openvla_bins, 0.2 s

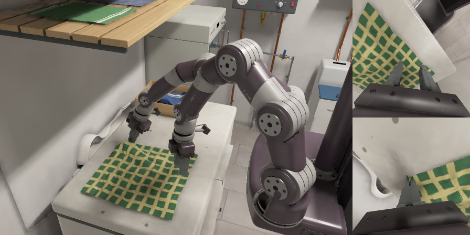R -191 92 1275, -35 77 54, 75 58 -33, 3. L 16 172 1023, -7 85 53, 32 52 -79, 43. Base. Camera 812, 2 -84 -54

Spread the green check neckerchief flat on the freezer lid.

127 129 130 131 125 124 0 121 130 124 127 149 139 117 128 128 128
